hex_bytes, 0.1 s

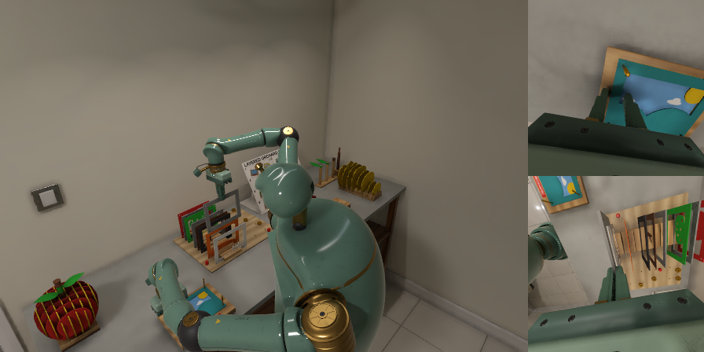R -190 647 1143, 5 100 -5, -70 7 71, 2. L -332 912 771, 0 100 1, 72 -1 69, 28. Base. Camera 952, -1 44 90, 100 2 0

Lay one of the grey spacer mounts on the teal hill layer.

8977BF8288DE8027FFFEF7FD80B749800800800BF0800800800
